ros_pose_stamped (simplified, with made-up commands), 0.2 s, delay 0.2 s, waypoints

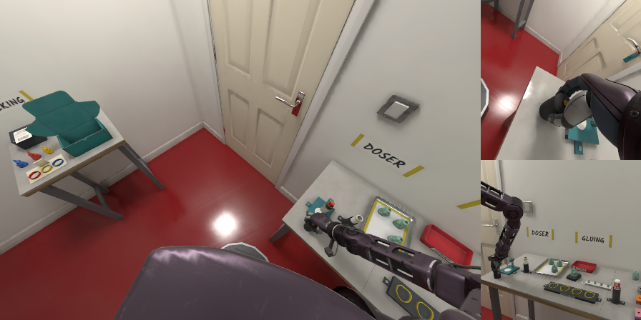R 346 -233 44, 0 0 -100, 71 70 0, 32, tips 13 17 104, 20 61 105, 5 62 105, -8 36 47, -18 35 42. Base. Camera 117 18 786, 52 17 -84, 30 -95 0
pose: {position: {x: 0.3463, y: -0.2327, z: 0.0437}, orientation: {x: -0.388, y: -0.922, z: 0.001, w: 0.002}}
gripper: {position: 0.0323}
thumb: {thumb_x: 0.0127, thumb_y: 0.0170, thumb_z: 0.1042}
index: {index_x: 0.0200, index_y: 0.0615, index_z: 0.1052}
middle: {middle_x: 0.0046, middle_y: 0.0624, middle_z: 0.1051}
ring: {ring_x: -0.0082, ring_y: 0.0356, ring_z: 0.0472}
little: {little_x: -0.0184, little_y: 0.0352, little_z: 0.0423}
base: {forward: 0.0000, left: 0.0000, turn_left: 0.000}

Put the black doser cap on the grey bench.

pose: {position: {x: 0.3458, y: -0.2328, z: 0.0435}, orientation: {x: -0.387, y: -0.922, z: 0.002, w: 0.001}}
gripper: {position: 0.0309}
thumb: {thumb_x: 0.0126, thumb_y: 0.0159, thumb_z: 0.1043}
index: {index_x: 0.0200, index_y: 0.0626, index_z: 0.1052}
middle: {middle_x: 0.0047, middle_y: 0.0635, middle_z: 0.1051}
ring: {ring_x: -0.0083, ring_y: 0.0349, ring_z: 0.0480}
little: {little_x: -0.0181, little_y: 0.0353, little_z: 0.0422}
base: {forward: 0.0000, left: -0.0001, turn_left: 0.000}
